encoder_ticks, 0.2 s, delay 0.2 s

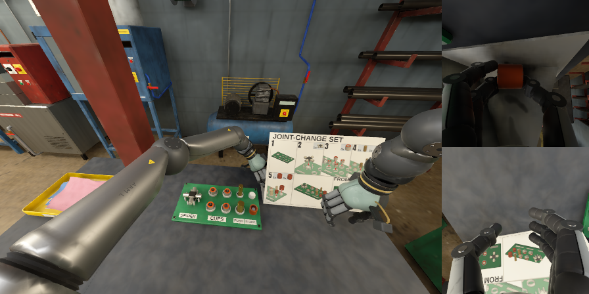R joints 142 63 -130 131 -82 21 69, 395 -326 131, 0 0 -100, 13 99 0, 42, tips 0 -30 145, 23 29 147, 0 29 146, -23 29 147. L joints 88 -6 -112 39 -37 54 -38, 620 -187 26, -25 -70 -67, 94 -33 0, 17, tips 0 14 146, 23 -35 146, 0 -20 149, -23 -34 146. Torso joints 652. Base. Head 6 37. Camera 142 6 560, 79 8 -61, 10 -100 0
3664,2766,569,3542,1113,2287,2838,42,0,-30,145,23,29,147,0,29,146,-23,29,147,3049,1976,769,2494,1631,2660,1614,17,0,14,146,23,-35,146,0,-20,149,-23,-34,146,652,0,0,2048,2112,2472

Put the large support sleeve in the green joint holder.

3664,2766,570,3542,1113,2287,2838,43,0,-31,145,23,29,147,0,29,146,-23,29,147,3053,1994,765,2503,1629,2668,1606,1,0,12,146,23,-34,146,0,-18,148,-23,-35,147,652,0,0,2048,2112,2472
